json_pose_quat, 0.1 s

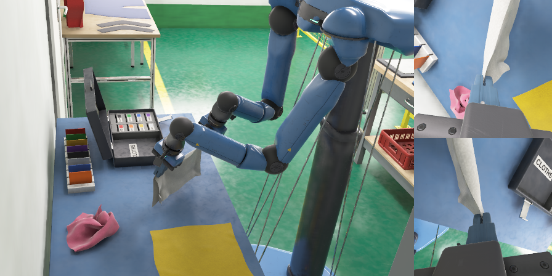R 381 -104 161, 29 -27 -92, 62 -68 39, 2. L 566 63 162, 24 -31 -92, -62 68 -39, 2. Base. Camera 792 1426 1102, -23 -83 -50, -97 23 8
{"right": {"position": [0.381, -0.104, 0.161], "rotation": [0.181, 0.913, 0.355, 0.088], "gripper": 0.002}, "left": {"position": [0.566, 0.063, 0.162], "rotation": [0.057, -0.348, 0.916, -0.194], "gripper": 0.002}, "base": [0.000, 0.000, 0.000]}

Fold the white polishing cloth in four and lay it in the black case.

{"right": {"position": [0.364, -0.085, 0.158], "rotation": [0.189, 0.909, 0.357, 0.099], "gripper": 0.003}, "left": {"position": [0.549, 0.082, 0.159], "rotation": [0.051, -0.345, 0.914, -0.206], "gripper": 0.003}}
